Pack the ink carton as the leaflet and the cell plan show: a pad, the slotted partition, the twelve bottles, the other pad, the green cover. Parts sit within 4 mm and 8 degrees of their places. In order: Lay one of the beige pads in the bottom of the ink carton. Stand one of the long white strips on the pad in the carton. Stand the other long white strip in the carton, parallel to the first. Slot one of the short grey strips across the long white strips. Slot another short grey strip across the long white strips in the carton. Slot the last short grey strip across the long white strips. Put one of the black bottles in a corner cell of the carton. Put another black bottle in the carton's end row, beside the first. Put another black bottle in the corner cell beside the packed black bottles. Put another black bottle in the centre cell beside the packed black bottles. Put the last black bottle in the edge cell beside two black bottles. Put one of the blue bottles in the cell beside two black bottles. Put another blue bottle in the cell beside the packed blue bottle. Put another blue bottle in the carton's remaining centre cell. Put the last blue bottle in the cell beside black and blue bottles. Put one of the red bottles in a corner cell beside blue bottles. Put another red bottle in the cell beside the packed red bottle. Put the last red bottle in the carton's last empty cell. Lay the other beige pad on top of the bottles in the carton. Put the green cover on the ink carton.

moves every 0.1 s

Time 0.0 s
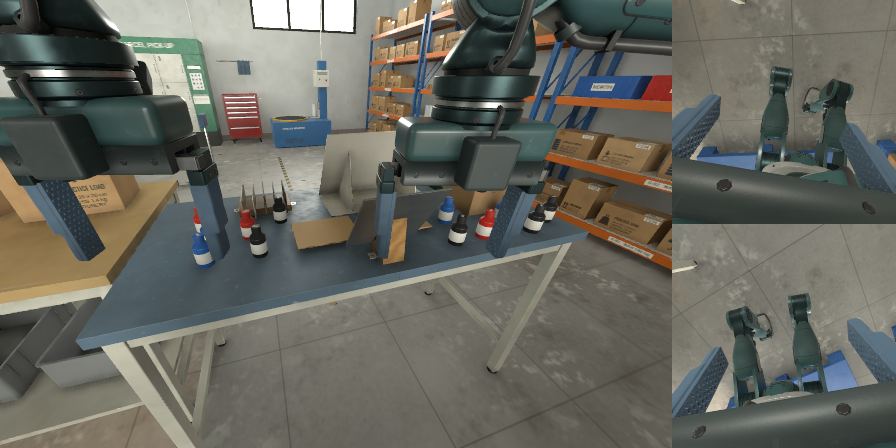C530 R528539302500600500600500501110e599498280 L458535296500600500600500502110e393494262 E499530

hold
R500498500 L500498500
R500494500e500494500 L500494500e500494500
R500489500e500488500 L500489500e500488500
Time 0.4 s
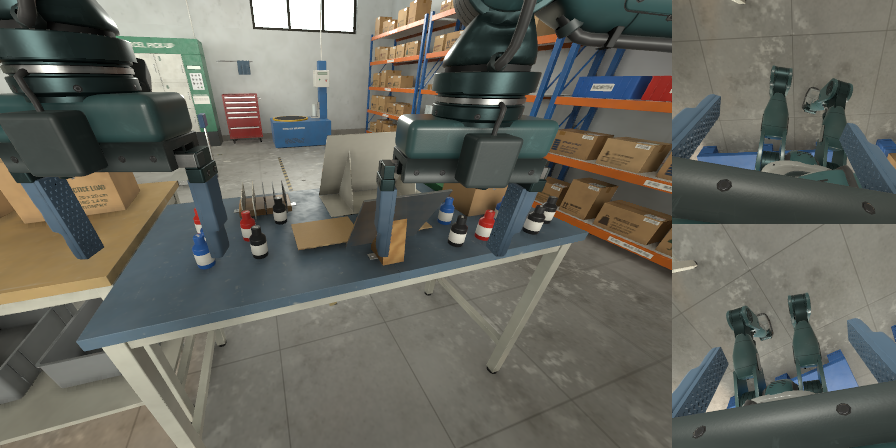C530 R528538302500600500600500501110e598498280 L458534296500600500600500502110e393494262 E499530

R500484500e500483500 L500484500e500482500
R500479500e500480500 L500479500e500480500
R500474500e499478500 L500474500e501478500
R500475500e499478500 L500475500e501478500
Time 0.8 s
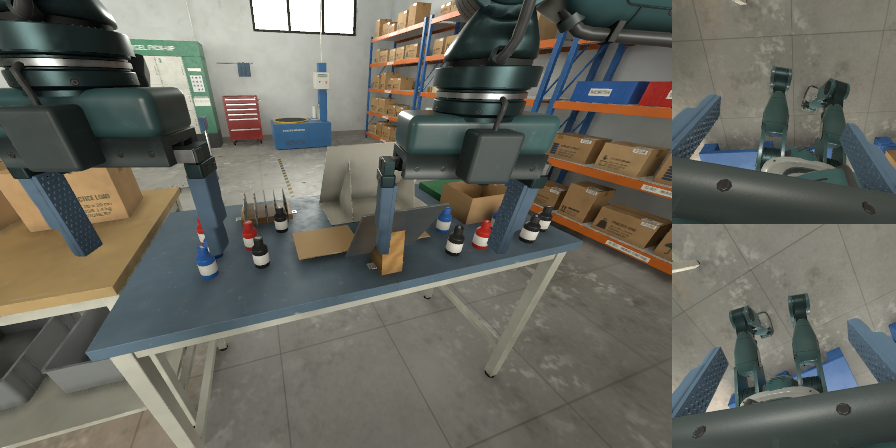C530 R528537302500600500600500501110e598499280 L458533296500600500600500502110e393495262 E499530

R500477500e499478500 L500477500e501479500
R500480500e500479500 L500480500e500480500
R500480500e500480500 L500480500e500480500
R500481500e500480500 L500481500e500480500
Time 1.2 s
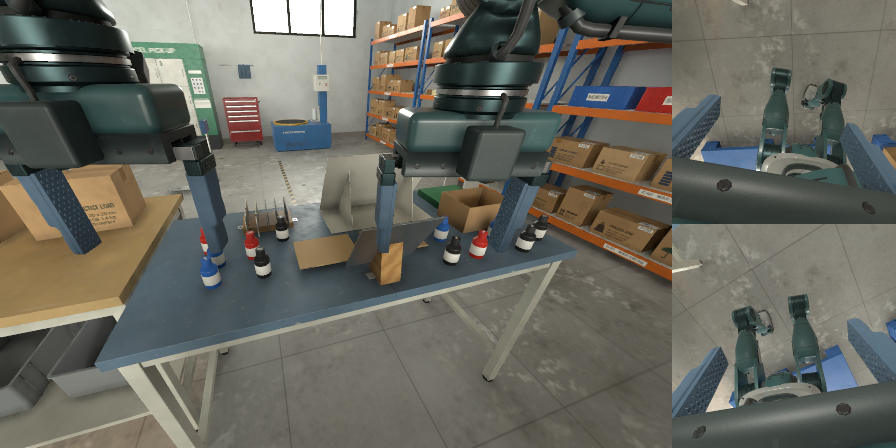C530 R528537302500600500600500501110e598499279 L458533296500600500600500502110e394495261 E499530

R500480500e500480500 L500480500e500480500
R500480500e500480500 L500480500e500480500
R500479500e500480500 L500479500e500480500
R500481500e500480500 L500481500e500480500
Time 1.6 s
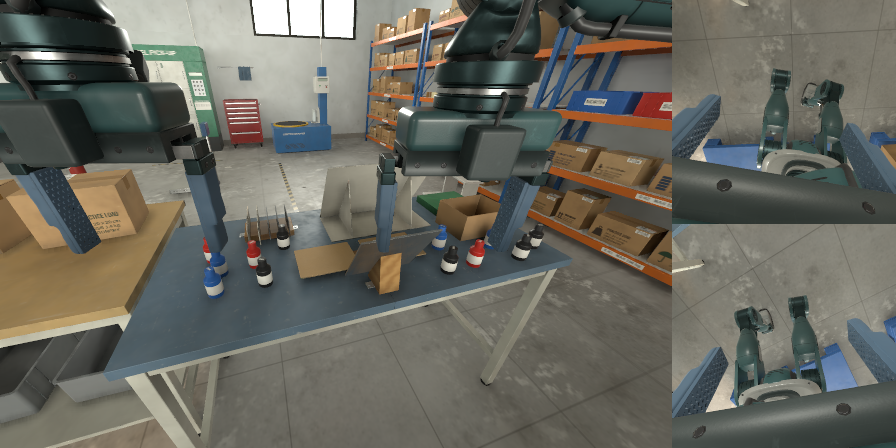C530 R528537302500600500600500501110e598498279 L458533296500600500600500502110e394493261 E499530

R500480500e500480500 L500481500e500480500
R500480500e500480500 L500480500e500480500
R500480500e500480500 L500480500e500480500
R500481500e500480500 L500481500e500480500
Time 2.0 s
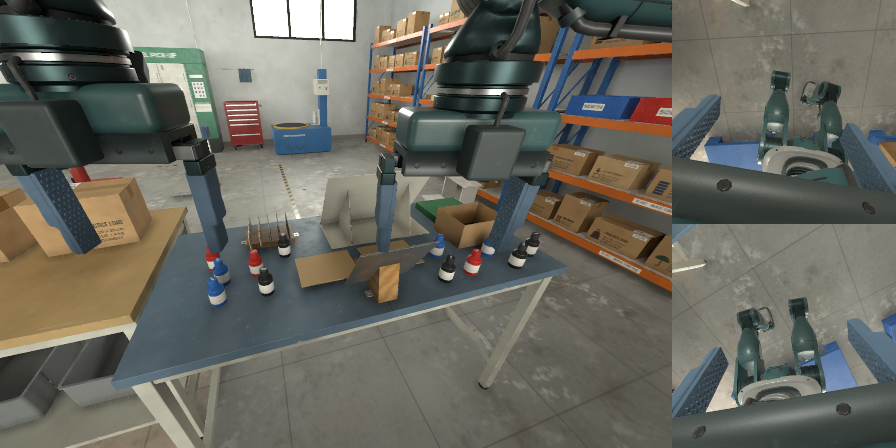C530 R528537302500600500600500501110e598499279 L458533296500600500600500502110e394495261 E499530

R500481500e500480500 L500481500e500480500
R500481500e500480500 L500480500e500480500
R500480500e500480500 L500480500e500480500
R500482500e501481501 L500482500e499480501
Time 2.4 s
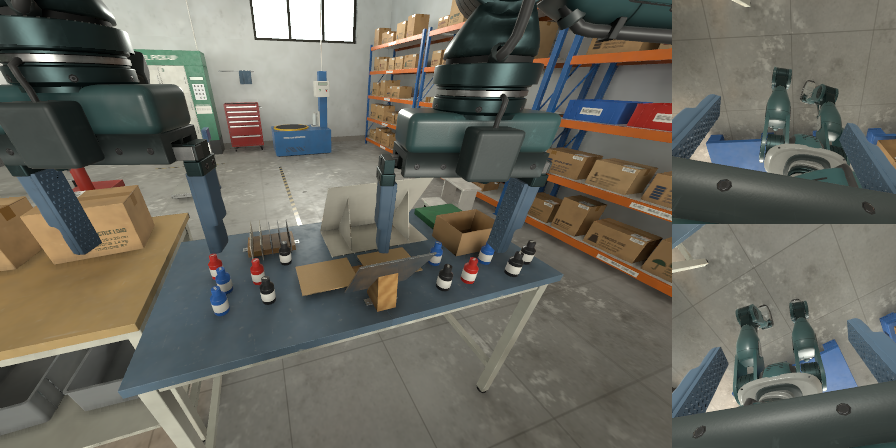C530 R528537302500600500600500501110e598499279 L458533296500600500600500502110e394495261 E499530

R500486500e502482501 L500486500e498481501
R500492500e501488500 L500492500e499488500
hold
hold
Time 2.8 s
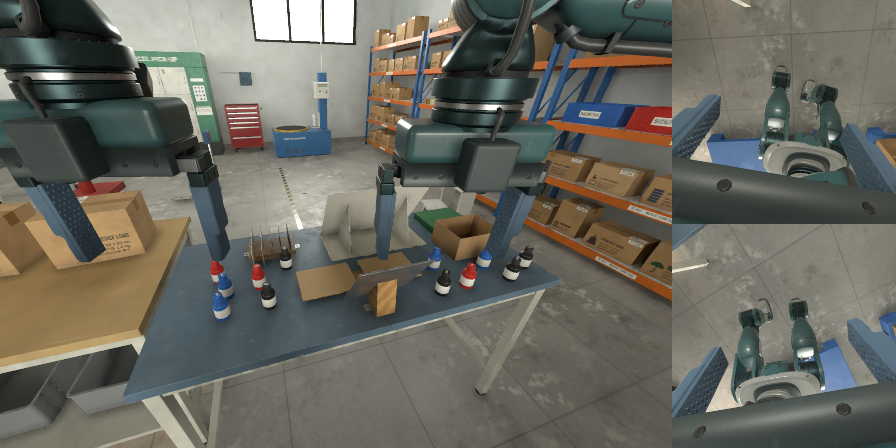C530 R528539302500600500600500501110e599498280 L458535296500600500600500502110e393494262 E499530

hold
hold
hold
R511506500500508500500 L491507501500491500500
R524513500500518500500 L481516502500481500500
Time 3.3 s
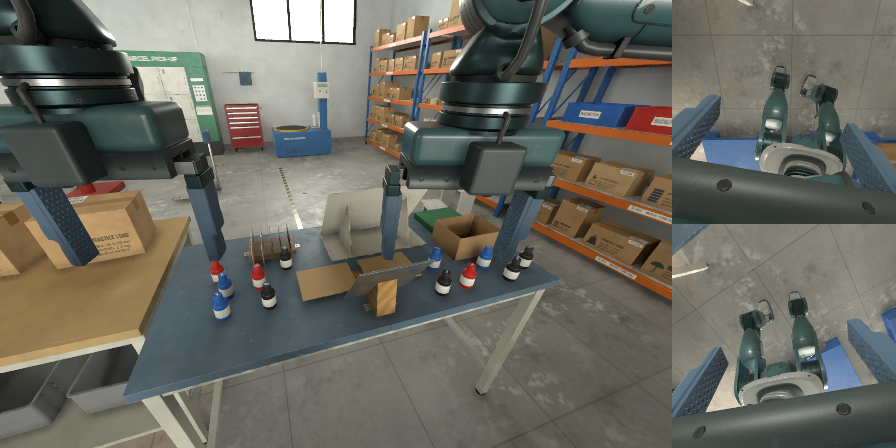C530 R531541302500600500600500493110e600499279 L456537297500600500599500511110e392495261 E499530

R535520500500526500500 L472523503500473500500
R542524500500532500500e534516478 L468527503500468500500e478517484
R545526500500535500500e535519474 L466528503500466500500e476523486
R546526500500535500500e533523474 L466528503500466500500e476530489
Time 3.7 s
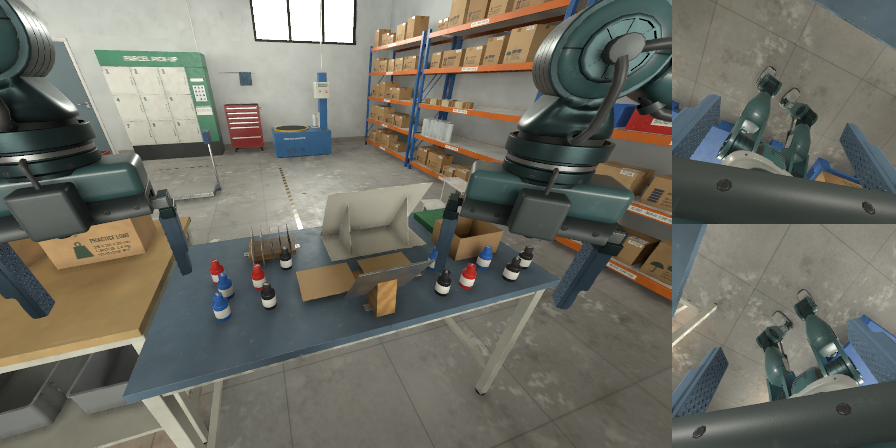C530 R547550302500600500589500454110e614506270 L444547298501600500587499550110e383503255 E499530

R546526500500535499500e530527474 L465529503500466501500e477532489
R546526500500535499500e528529473 L465529503500466501500e479534489
R546526500500535500500e525530472 L465528503500466500500
R546526500500535500500 L465528504500466500500
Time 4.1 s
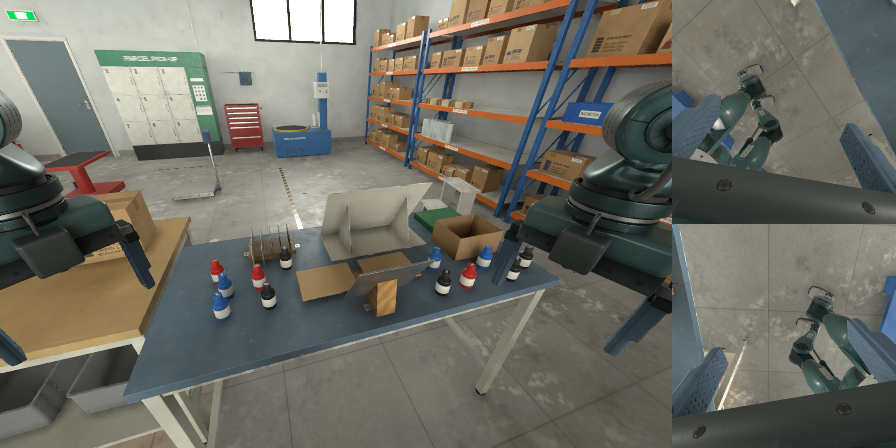C530 R569563303499600500548501412110e626518258 L427561299501600500546500589110e373518250 E499530

R546525500500534499500 L466528504501466501500
R543524500499532499500 L467527503500468501500
R535520500500526499500 L473522502500474501500
R524514500500518499500 L480516502500481501500
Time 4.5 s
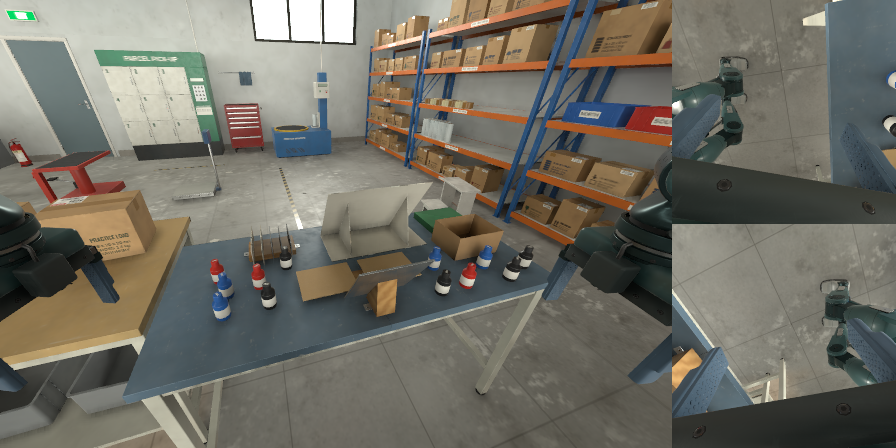C530 R585572302500600500507500400110e633532248 L414572300500600500505500600110e368530243 E499530

R513507501500510499500 L490508501500490500500
hold
hold
L500500500
hold
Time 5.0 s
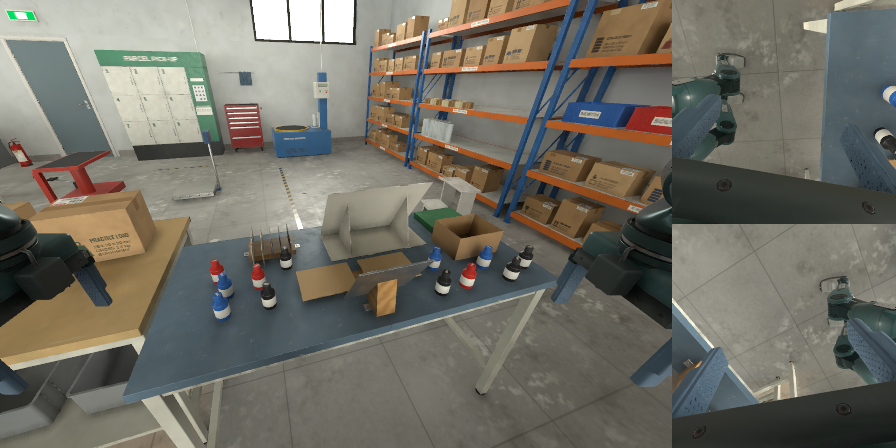C530 R588573303500600500501500400110e634534246 L413573300500600500499500600110e368532242 E499530

B505498502
B513494506
B522489510
R501501502 B531485514
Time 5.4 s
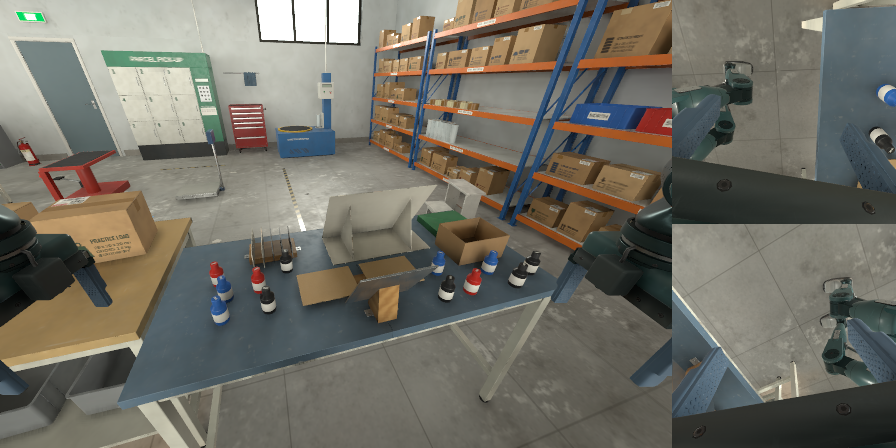C530 R588573303500600500501500400110e633534244 L413573300500600500499500600110e367532241 E499530

B539482518
B547479522
B552477524
B557475526
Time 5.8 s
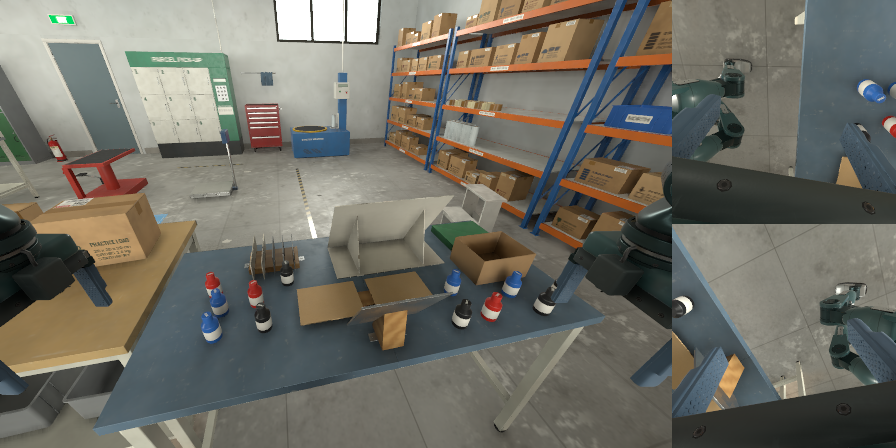C530 R587573303500600500501500400110e633534242 L413573300500600500499500600110e367532240 E499530

B560473528
B563472529
L500500501 B563472529
B562473529
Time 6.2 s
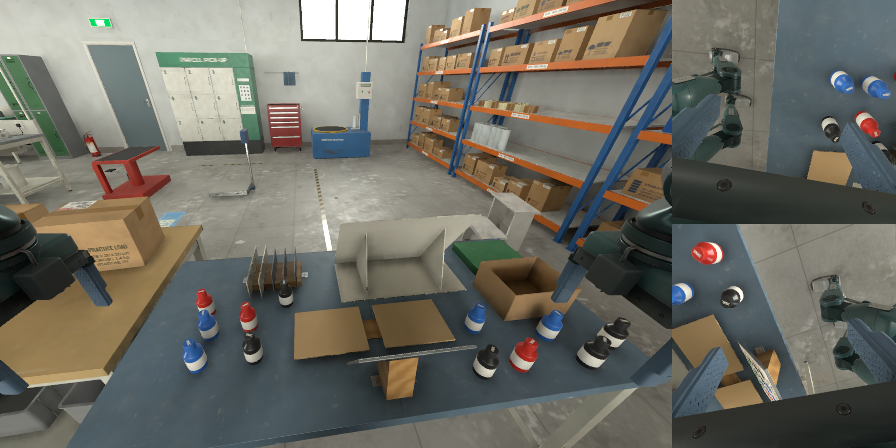C530 R587573303500600500501500400110e632534241 L412573300500600500499500600110e366532240 E499530

B559474528
B556475526
B551477523
B545480521
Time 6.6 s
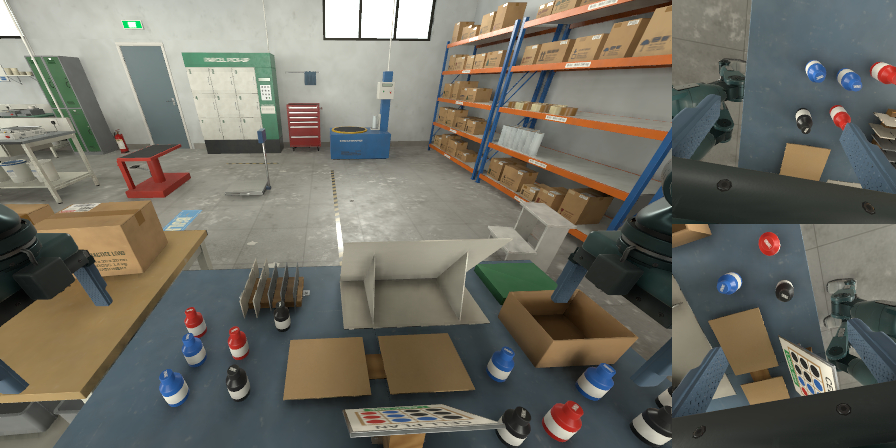C530 R587573303500600500501500400110e633534242 L412573300500600500499500600110e367532240 E499530

B537483518
B529486514
B520490509
B511495505
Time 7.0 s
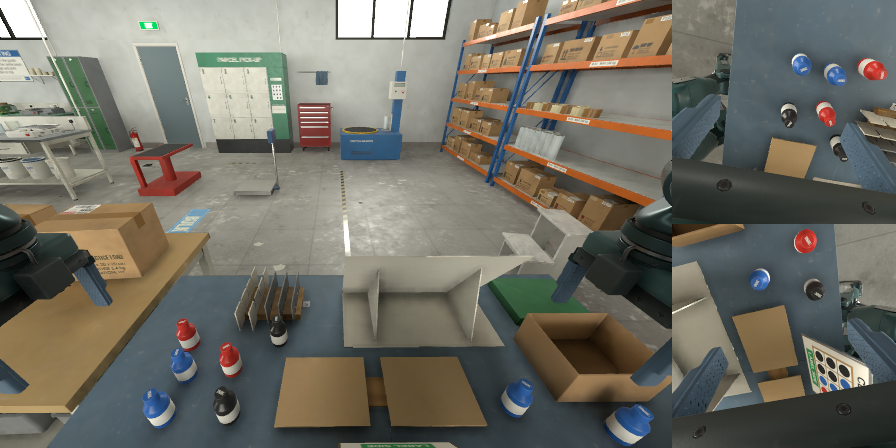C530 R587573303500600500501500400110e634534246 L412573300500600500499500600110e368532242 E499530

hold
L499500498501499500500
hold
hold
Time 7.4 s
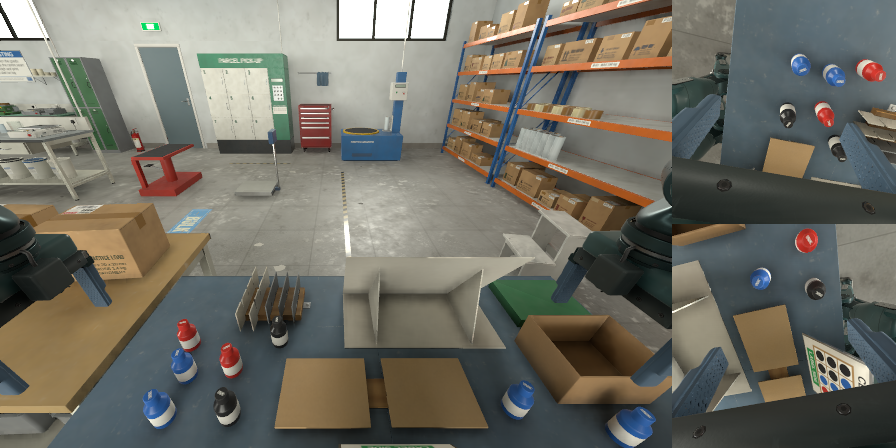C530 R587573303500600500501500400110e634534246 L413573300500600500498500600110e368533242 E499530

hold
hold
hold
E493505
E473521
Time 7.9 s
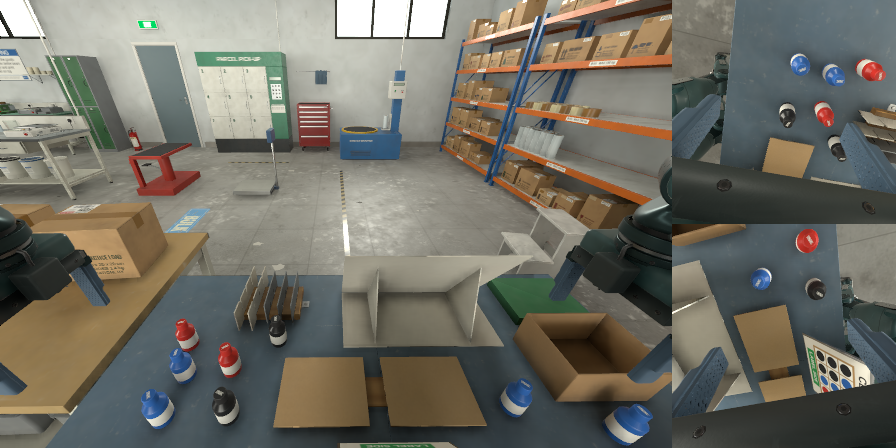C531 R586573304500600500503500400110e634534248 L412573299500600500497500600110e367532240 E499531

E448541
E434552
E443545
hold
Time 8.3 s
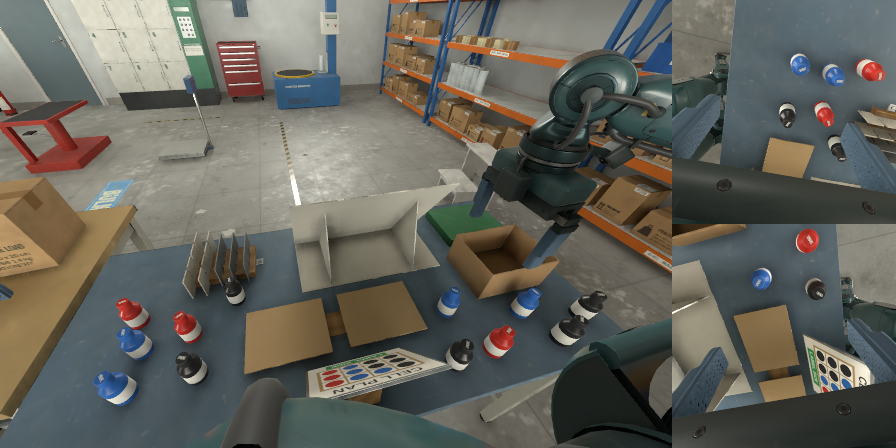C540 R567569322500600500524500403110e626530278 L398569279500600500475500597110e368528212 E486540

hold
hold
hold
hold
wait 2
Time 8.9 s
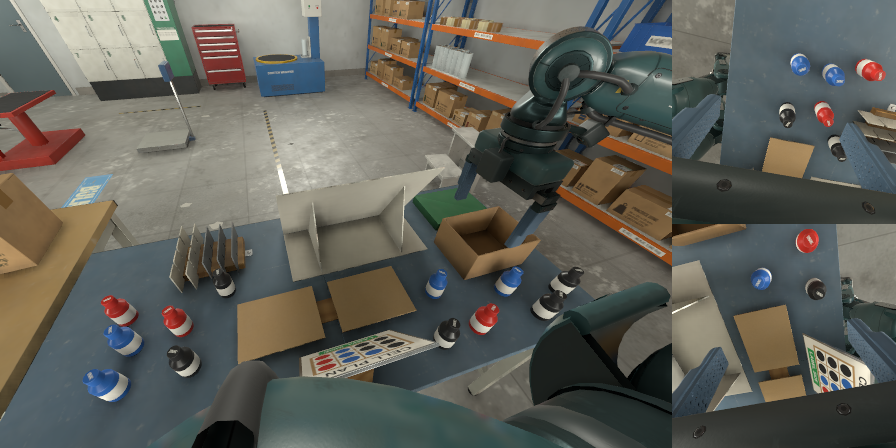C543 R562568326500600500530500404110e623529285 L395568274500600500470500595110e369527205 E483543

R486500498503492501460
R469500496506483503460
R453500493509474505460
R442499491510468507460
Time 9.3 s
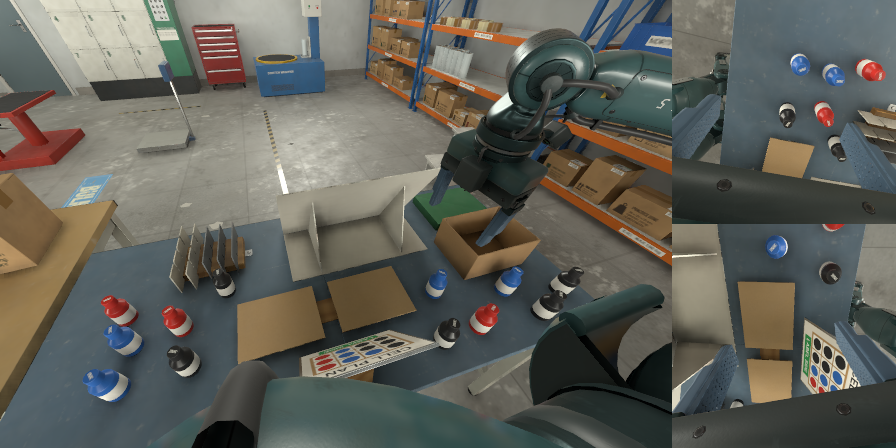C543 R548568324494599509555511417085e620525289 L395568274500600500470500595110e369527205 E483543

R440499489510466509460e482480519
R441499489509466510465e482481518
R441501489508466512500e481487519
R440506488507465513500e479491521
